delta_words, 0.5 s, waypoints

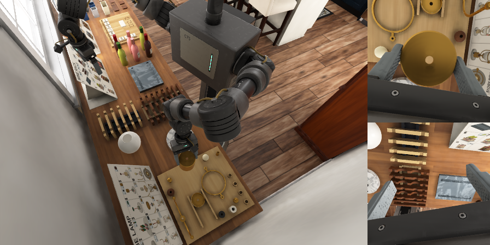R -426 660 675, 0 100 0, -72 0 69, 110. L 18 853 287, 14 91 -38, -94 -1 -35, 77. Base. Camera 1079, 0 87 49, 100 0 0

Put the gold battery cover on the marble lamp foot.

R right 0 tipaway 0 L left 22 up 62 away 130 ccw 26 tipright 1 close 10 B500500500
